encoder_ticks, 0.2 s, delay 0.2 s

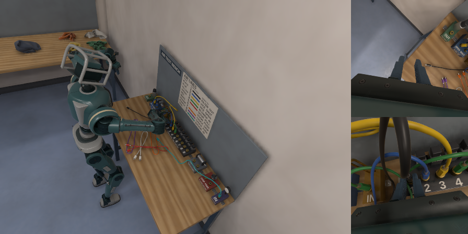R joints 87 28 -118 99 29 -60 103, 571 -119 64, 72 -2 -70, -3 -100 0, 16. L joints 131 91 -107 132 -90 103 -112, 331 382 285, 25 14 -96, 47 -88 0, 27. Torso joints 464. Base. Camera -145 -1115 1344, 44 56 -70, 85 -51 13
3038,2368,701,3174,2376,1364,3221,16,3536,3078,836,3555,1029,3216,777,27,464,0,0,2048

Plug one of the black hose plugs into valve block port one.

3042,2368,700,3173,2393,1368,3212,0,3536,3078,835,3555,1029,3216,777,27,465,0,0,2048
